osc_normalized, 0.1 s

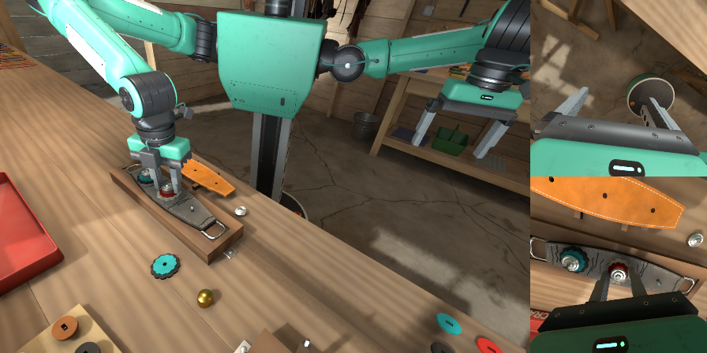R 579 -91 66, -1 0 -100, -5 100 0, 35. L 414 474 216, 0 0 -100, 0 -100 0, 110. Base. Camera 938 207 430, -78 -16 -60, -27 96 8

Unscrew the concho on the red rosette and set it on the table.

[0.004, 0.000, 0.000, -0.001, 0.012, -0.352, 0.36, 0.000, 0.000, 0.000, 0.000, 0.000, 0.000, -1.00, 0.000, 0.000, 0.000]
